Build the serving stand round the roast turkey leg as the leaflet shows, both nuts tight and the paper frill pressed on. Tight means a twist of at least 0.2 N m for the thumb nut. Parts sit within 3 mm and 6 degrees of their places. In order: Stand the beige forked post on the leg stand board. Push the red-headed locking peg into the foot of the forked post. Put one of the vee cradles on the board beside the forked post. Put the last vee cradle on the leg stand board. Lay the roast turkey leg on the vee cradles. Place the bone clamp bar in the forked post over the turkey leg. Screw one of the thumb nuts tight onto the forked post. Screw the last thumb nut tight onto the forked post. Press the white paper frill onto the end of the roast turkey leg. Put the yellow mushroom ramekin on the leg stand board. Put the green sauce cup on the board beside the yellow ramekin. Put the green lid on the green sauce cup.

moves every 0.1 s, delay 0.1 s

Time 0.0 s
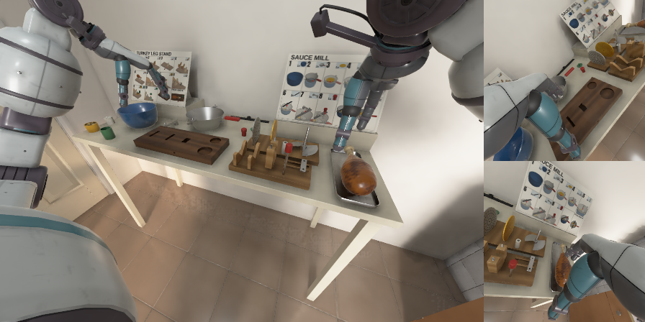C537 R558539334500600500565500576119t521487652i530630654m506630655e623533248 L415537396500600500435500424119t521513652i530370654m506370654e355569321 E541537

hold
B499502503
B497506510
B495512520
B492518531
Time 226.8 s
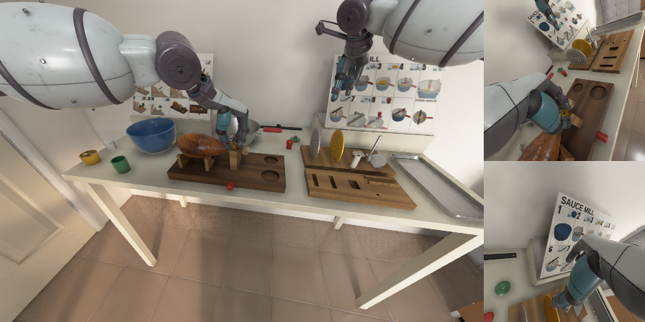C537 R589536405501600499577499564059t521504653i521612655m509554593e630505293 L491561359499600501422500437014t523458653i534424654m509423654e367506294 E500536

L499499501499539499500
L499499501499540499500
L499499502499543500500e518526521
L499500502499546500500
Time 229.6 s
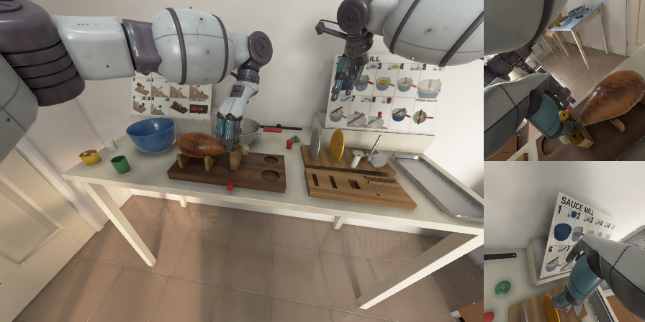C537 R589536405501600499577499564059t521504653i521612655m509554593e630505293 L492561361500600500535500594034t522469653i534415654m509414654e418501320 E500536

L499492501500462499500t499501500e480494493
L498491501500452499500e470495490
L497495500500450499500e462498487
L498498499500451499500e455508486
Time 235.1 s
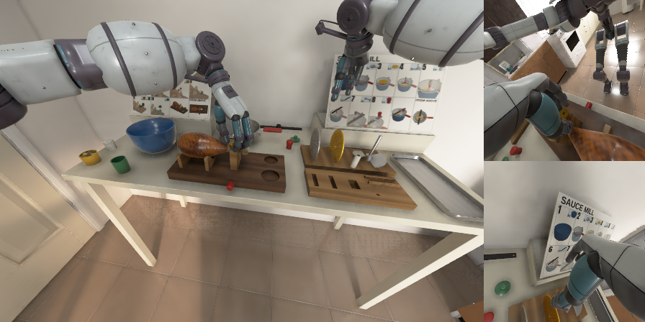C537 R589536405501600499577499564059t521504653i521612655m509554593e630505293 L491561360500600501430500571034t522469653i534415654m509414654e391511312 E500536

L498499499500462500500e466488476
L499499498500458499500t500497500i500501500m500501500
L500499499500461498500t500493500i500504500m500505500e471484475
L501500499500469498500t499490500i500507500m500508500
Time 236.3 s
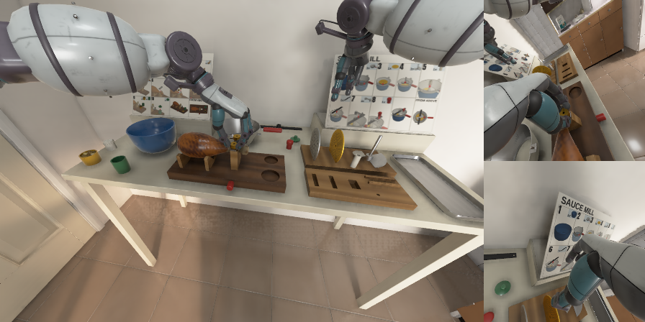C537 R589536405501600499577499564059t521504653i521612655m509554593e630505293 L491561360500600500400500503014t521457652i534423654m509422654e374502299 E500536

L500499501500517500500
L500499500500523500500t504468486m499518492
L500500500500525500500e518512517
L500500501500526501500
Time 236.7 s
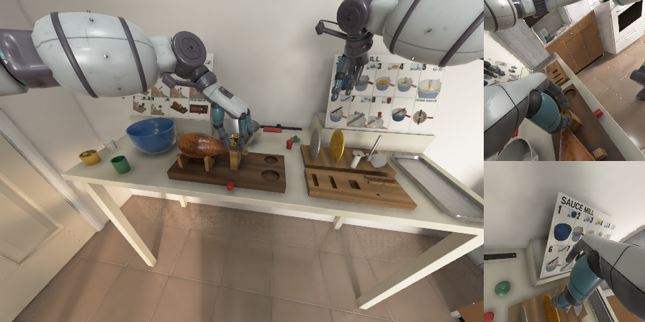C537 R589536405501600499577499564059t521504653i521612655m509554593e630505293 L491561360501600501404501529012t524456652i534423654m508424654e377506302 E500536

L501499500500526501500t499468486i497518494m500515493e524504517
L501499500500526501500
L500499500500526501500
L500499500500525501500t494469486i497519493m500512494e523505514
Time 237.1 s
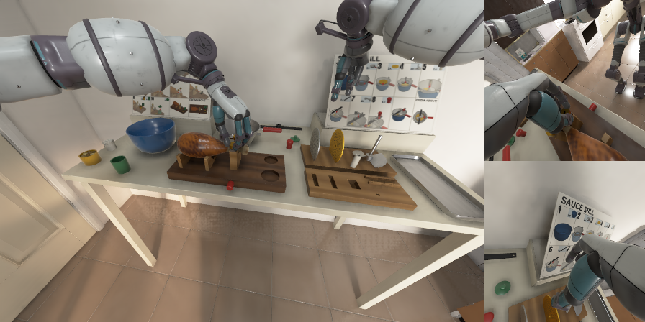C537 R589536405501600499577499564059t521504653i521612655m509554593e630505293 L491561360501600501420500560010t530455652i534422655m508427653e385509309 E500536

L500499499500521501500t491470487m500511495
L500499499500516501500t495479492i498515495m500507497
L499499499500507501500t496494498i500505499m501501499
L499499499500499501500t498501500i501500500m501498500
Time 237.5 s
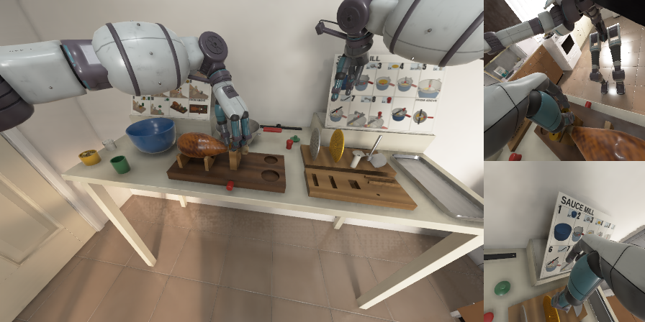C537 R589536405501600499577499564059t521504653i521612655m509554593e630505293 L492561361501600500438500578009t533455652i533421655m507430652e393511313 E500536

L498499498500494501500e495494496
L498499498500494500500t497501500i499500500m500497500
L499499499500496500500i499500500
Lt498503500i499497500m500495501
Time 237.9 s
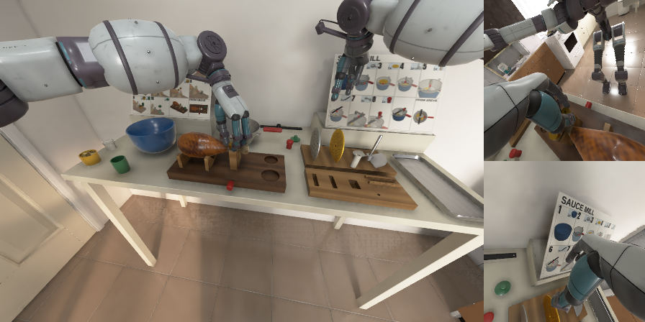C537 R589536405501600499577499564059t521504653i521612655m509554593e630505293 L491561360500600500433500574014t533457652i534419655m507427652e392510313 E500536

Lt494510500i500493499m501489501
Lt491513500i500493499m502486501
Lt492509501i500497500m502490502
Lt495503501i500501500m501498501
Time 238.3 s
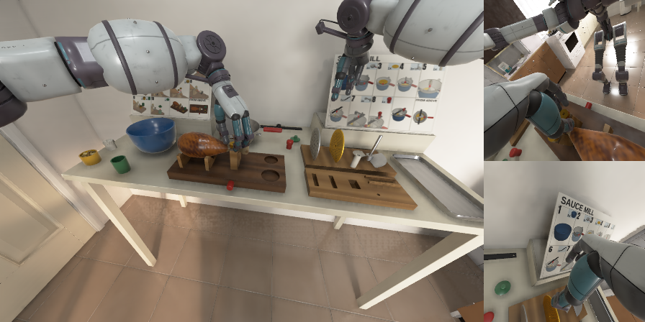C537 R589535405501600499577499564059t521504653i521612655m509554593e630505293 L491561360500600500432500574034t525468653i533412654m509414653e392510313 E500536

Li500503500
L500495500
L500487499
L498469500500499500500e501487497
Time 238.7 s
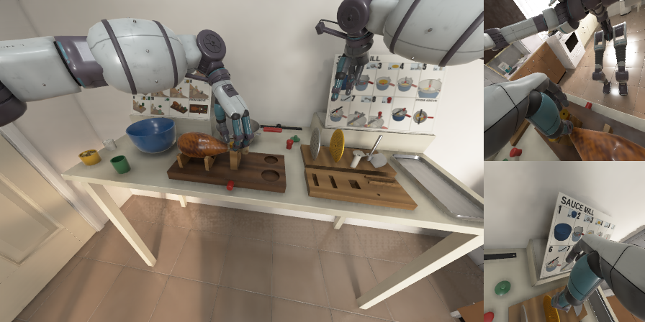C537 R589536405501600499577499564059t521504653i521612655m509554593e630505293 L491560360500600500432500573034t522469654i533415654m509414654e392510312 E500536

L494451502499497500500e501478494
L478452508497490499500t499504500i500496500m500496500e489483489
L455472515494481498500t499507500i500493500m500493500e472495483
L435494522491474497500t500510500i500490500m500490500e458509478
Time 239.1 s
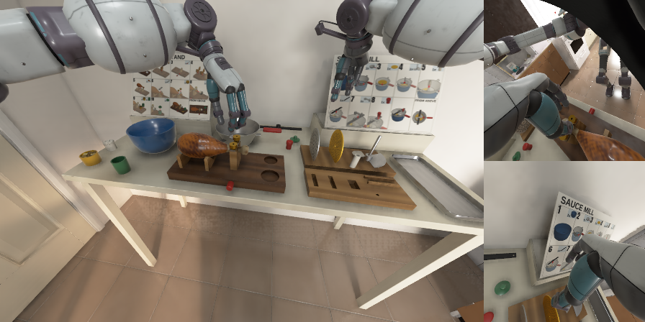C537 R589536406501600499577499564059t521504653i521612655m509554593e629505293 L486544362501600498426502567039t522471654i533412654m509412654e390504311 E500536

L428505525490472497500t500508500i500492500m500492500e455524478
L429509525489472497500e458529478
L431510524490472497500e463521478
L432509524490472498500e466514474
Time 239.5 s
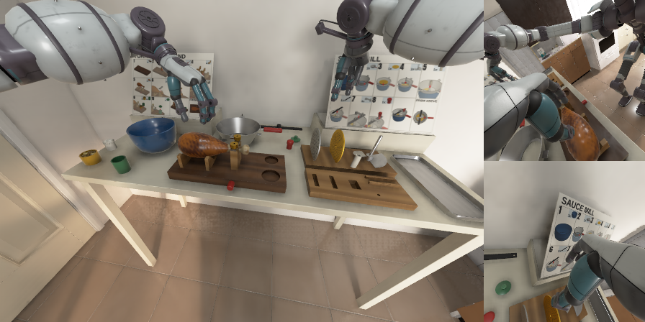C537 R589536405502600499577499564059t521504653i521612655m509554593e630505293 L459545371508599485407513533057t521480654i533403654m509403654e374511301 E500536

L431509523491472498500e470510476
L430510523490472498500e473511476
L430510523490472498500e476511477
L431509523491472498500e480509482
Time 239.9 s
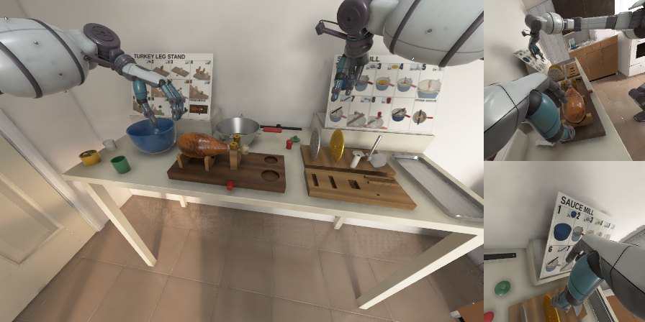C537 R589536405501600499577499564059t521504653i521612655m509554593e630505293 L431548381519595477402518493057t521481654i533403654m509403654e362516292 E500536

L431510523491472498500e481515484
L431509522491472498500
L430510522491472498500
L431509523491472498500e492506492
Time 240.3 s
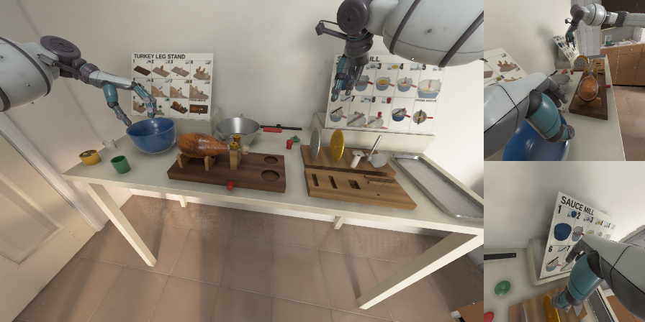C537 R589536405501600499577499564059t521504653i521612655m509554593e630505293 L404552389532591474413517454057t521481654i533403654m509403654e355522286 E500536

L431510522491472498500e495502495
L432510522491472498500
L431509522491472498500
L432511522490472498500
